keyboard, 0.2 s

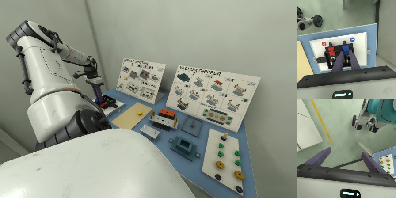R 365 186 -251, 0 100 0, -46 0 89, 128. L -352 390 599, 0 100 0, -83 0 56, 23. Base. Head 63 33. Camera 443, 0 55 84, 100 0 0

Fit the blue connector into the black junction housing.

L> f7 x23
